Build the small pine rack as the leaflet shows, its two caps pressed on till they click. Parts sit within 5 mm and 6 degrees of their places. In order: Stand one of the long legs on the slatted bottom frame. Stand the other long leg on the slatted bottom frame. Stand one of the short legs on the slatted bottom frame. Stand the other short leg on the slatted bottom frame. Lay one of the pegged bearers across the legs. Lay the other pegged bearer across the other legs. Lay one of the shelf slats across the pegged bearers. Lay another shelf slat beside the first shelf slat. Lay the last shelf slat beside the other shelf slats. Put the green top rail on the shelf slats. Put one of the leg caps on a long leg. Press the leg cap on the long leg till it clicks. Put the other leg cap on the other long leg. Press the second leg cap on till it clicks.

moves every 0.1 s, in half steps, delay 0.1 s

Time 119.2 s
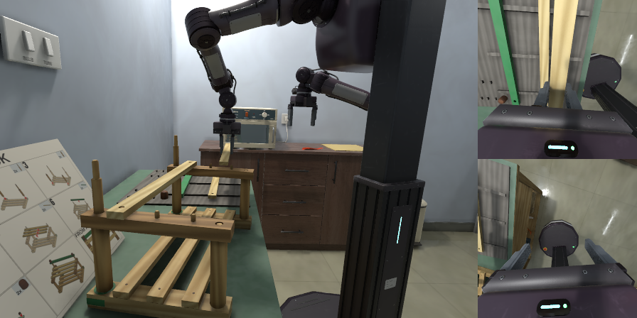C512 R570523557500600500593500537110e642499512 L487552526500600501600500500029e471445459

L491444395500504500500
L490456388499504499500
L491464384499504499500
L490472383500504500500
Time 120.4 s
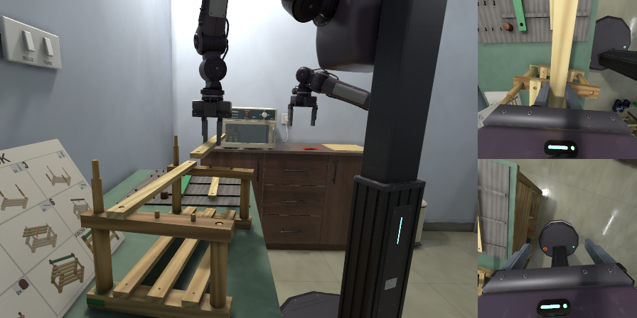C512 R570523557500600500593500537110e642499512 L479532452500600500600500492029e491393420

L489506378499502501500e514490494
L489508378500504500500e506498497
L489508381500504500500e500508494
L491512393e493518493
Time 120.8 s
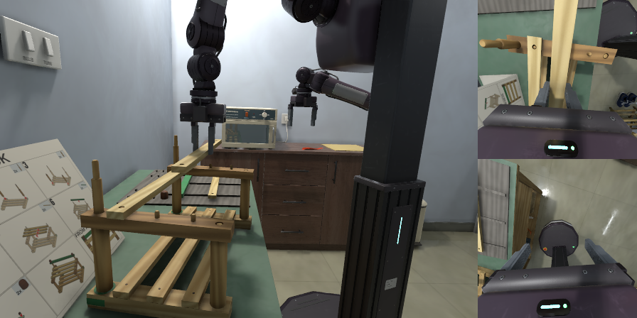C512 R570523557500600500593500537110e642499512 L476533422500600500599500489029e495390418

L493518405499502501500e487530493
L494520426e486532494
L497520449500502500500e487530496
L500518472e489526497
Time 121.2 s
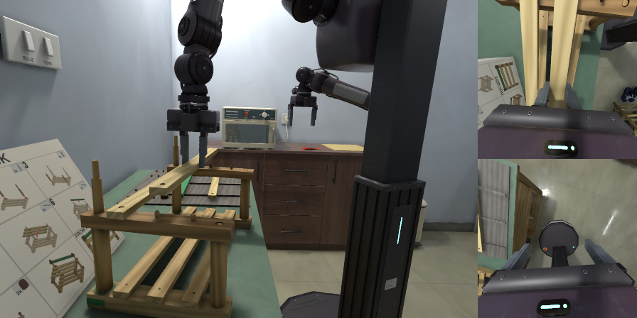C512 R570523557500600500593500537110e642499512 L473538401500600500599500487029e493395416

L501516487e490522499
Le494512500
L501502499
hold
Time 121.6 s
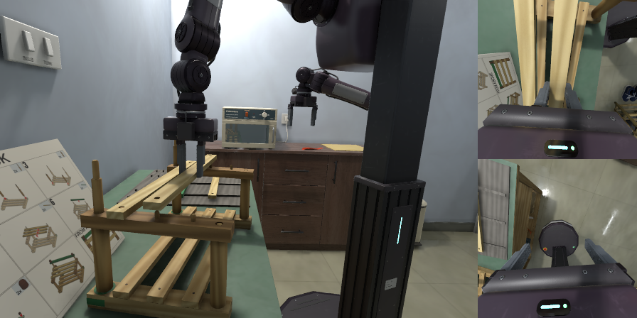C512 R570523557500600500593500537110e642499512 L473541397500600500599500486029e491399416

L503498500
hold
L503500500
L503504500
L501506499
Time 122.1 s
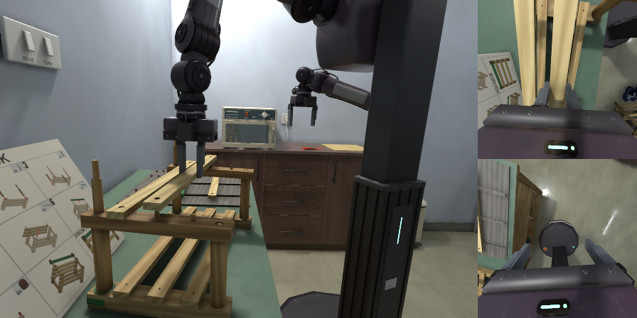C512 R570523557500600500593500537110e642499512 L473542398500600500599500487029e491400416

L501506499
L504510499
L504516499
L503518500499502501500
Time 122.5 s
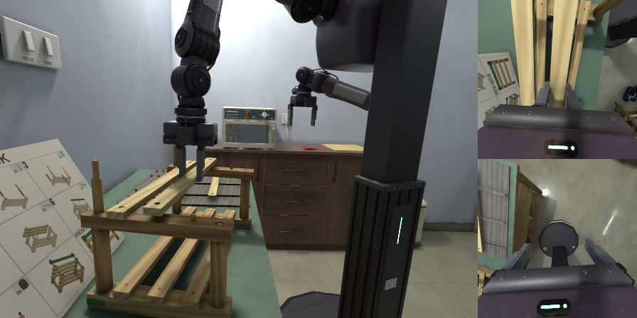C512 R570523557500600500593500537110e642499512 L473544397500600500599500487029e490402416

L501514499
L500508500500500500500
hold
hold
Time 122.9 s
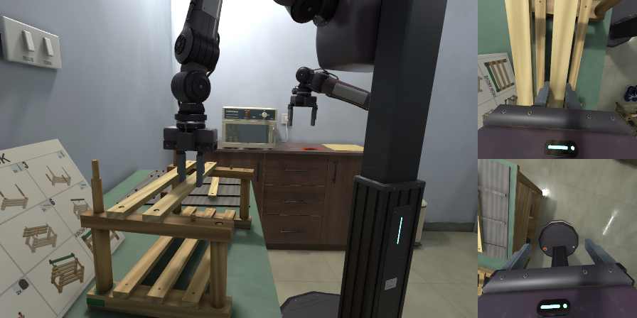C512 R570523557500600500593500537110e642499512 L473547397500600500599500486029e488404417

hold
L501498499
hold
hold
hold
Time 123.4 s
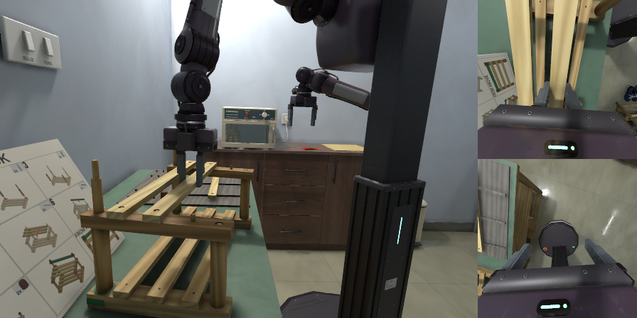C512 R570523557500600500593500537110e642499512 L473547397500600500599500486029e488404417

L501500499500500500514
hold
hold
hold
hold
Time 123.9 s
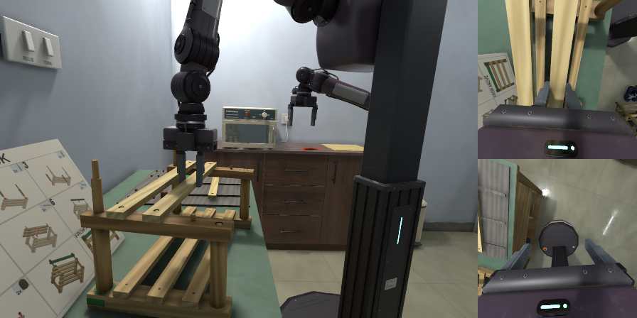C512 R570523557500600500593500537110e642499512 L473547397500600500599500486029e488405417

hold
L504498499
L506494500
L506488500
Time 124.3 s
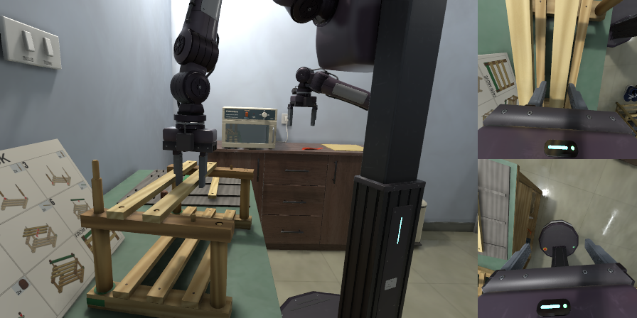C512 R570523557500600500593500537110e642499512 L473547397500600500599500486043e488405417

L503478500
L503470500
L504462507
L507456518
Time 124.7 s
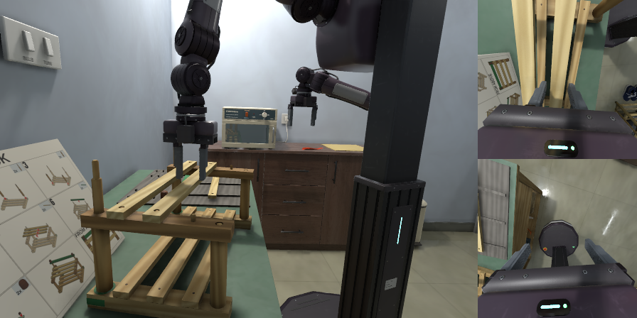C512 R570523557500600500593500537110e642499512 L473542398500600499599500486043e490401417

L513458538500502500500
L518466555e518464504
L523478579500504500500e516470504
L527486598500506500500
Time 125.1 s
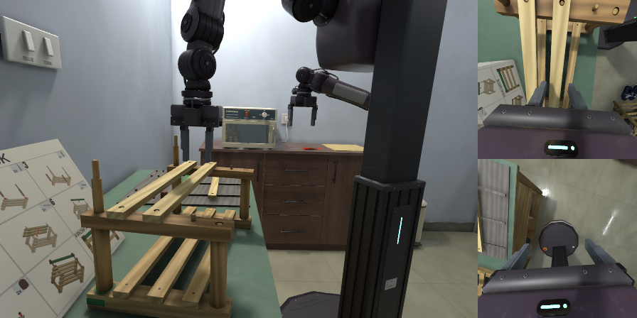C512 R570523557500600500593500537110e642499512 L476534408500600499599500485043e494391418

L530494609
L531502613500504500500
L530510615503506500500e482522504
L531514613e475536503
